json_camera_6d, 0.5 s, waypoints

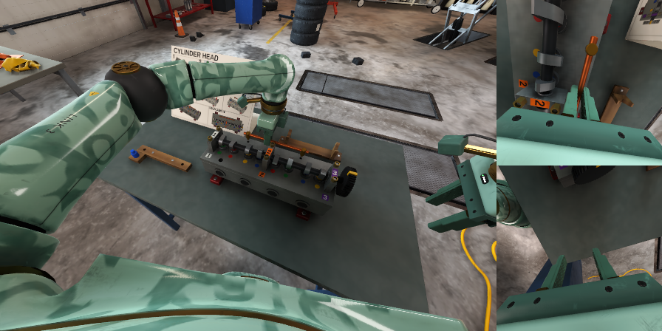R 370 92 323, 0 59 81, 48 -71 52, 50. L 66 -85 554, 0 60 80, 40 -73 55, 9. Base. Camera 530, 0 -59 -80
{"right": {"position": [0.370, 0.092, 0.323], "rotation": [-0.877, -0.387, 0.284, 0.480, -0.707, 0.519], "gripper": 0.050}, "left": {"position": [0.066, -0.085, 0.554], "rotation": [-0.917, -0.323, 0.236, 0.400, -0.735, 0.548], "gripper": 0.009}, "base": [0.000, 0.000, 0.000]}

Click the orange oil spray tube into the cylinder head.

{"right": {"position": [0.370, 0.092, 0.323], "rotation": [-0.877, -0.387, 0.284, 0.480, -0.707, 0.519], "gripper": 0.050}, "left": {"position": [0.066, -0.075, 0.566], "rotation": [-0.916, -0.319, 0.242, 0.400, -0.737, 0.545], "gripper": 0.000}, "base": [0.000, 0.000, 0.000]}
